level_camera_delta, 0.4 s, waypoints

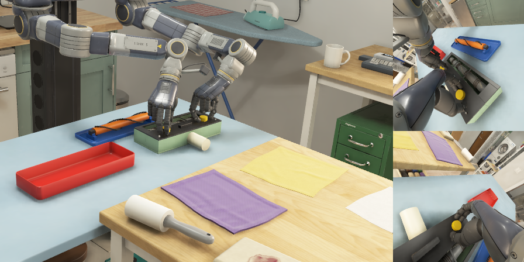R -42 704 1707, 0 100 0, -24 0 -97, 32, tips 15 23 125, 24 71 125, 6 70 125, -10 40 66, -22 39 60. L 72 704 1818, 0 100 0, 87 0 48, 33, tips 16 -22 125, 24 -69 126, 6 -71 125, -10 -40 66, -21 -39 60. Base. Camera 768, 3 38 92, 100 -7 0

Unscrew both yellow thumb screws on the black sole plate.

R499501500500497500475t500508500i500492500m500492500r500500500l500500500 L500500500500497500485t499492500i500508500m500508500r500500500l500500500 B500500500
